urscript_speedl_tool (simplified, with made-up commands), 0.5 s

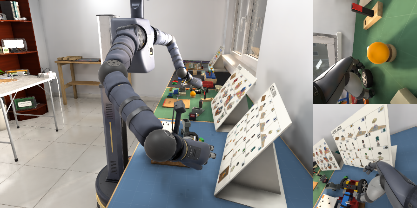R 116 348 590, 2 44 90, 95 26 -15, 69, tips 15 4 124, 24 88 126, 6 88 125, -10 40 66, -22 39 59. L 317 452 1578, 23 77 60, -94 0 35, 48, tips 15 -4 124, 15 -90 125, 6 -44 74, -10 -40 66, -21 -39 60. Base. Camera 1216, 0 33 94, 100 0 0

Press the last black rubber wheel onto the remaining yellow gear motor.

right: speedl(in_tool([0.000, 0.000, 0.000, 0.00, 0.00, 0.00]), a=5)
right: rq_move(71)
right: set_thumb([0.000, 0.000, 0.000])
right: set_index([0.000, 0.000, 0.000])
right: set_middle([0.000, 0.000, 0.000])
right: set_ring([0.000, 0.000, 0.000])
right: set_little([0.000, 0.000, 0.000])
left: speedl(in_tool([0.000, 0.001, 0.000, 0.00, 0.00, 0.00]), a=5)
left: rq_move(152)
left: set_thumb([0.000, -0.014, 0.000])
left: set_index([0.000, 0.012, 0.001])
left: set_middle([0.000, 0.000, 0.000])
left: set_ring([0.000, 0.000, 0.000])
left: set_little([0.000, 0.000, 0.000])
set_base([0.000, 0.000, 0.000])
